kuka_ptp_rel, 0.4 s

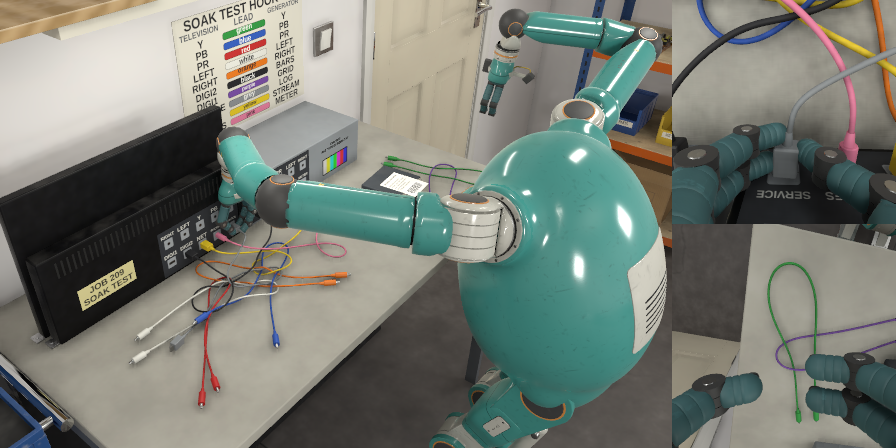R joints 109 119 -76 126 111 -88 -72, 341 -405 1051, 11 2 -99, -25 97 -1, 26, tips 0 -22 130, 12 21 131, -12 21 130. L joints 98 53 -78 64 93 -79 -60, 638 241 894, 9 -3 -100, 4 100 -2, 8, tips 0 16 144, 12 -6 146, -12 -12 146. Torso joints 442. Base. Camera -332 1072 1785, 51 -64 -57, -78 -63 1

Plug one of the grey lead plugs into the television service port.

R: PTP_REL {A1 0.05, A2 0.25, A3 0.03, A4 0.17, A5 0.06, A6 0.00, A7 -0.06}
R: GRIP(26.4)
L: PTP_REL {A1 -0.16, A2 0.88, A3 0.06, A4 1.97, A5 -0.20, A6 0.11, A7 1.11}
L: GRIP(21.3)
L: SET_thumb({thumb_x 0.0, thumb_y 37.6, thumb_z 19.9})
L: SET_index({index_x 0.0, index_y -40.3, index_z 15.5})
L: SET_middle({middle_x 0.0, middle_y -37.5, middle_z 15.6})
SET_base({forward 0.4, left 0.0, turn_left -0.02})
